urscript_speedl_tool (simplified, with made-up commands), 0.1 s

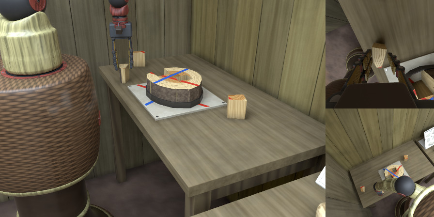R -178 417 1283, 0 100 0, 100 0 9, 47. Base. Camera 497, -1 44 90, 100 1 0

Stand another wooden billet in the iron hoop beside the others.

speedl(in_tool([0.000, 0.000, 0.000, 0.00, 0.00, 0.00]), a=5)
rq_move(192)
set_base([0.000, 0.000, 0.00])
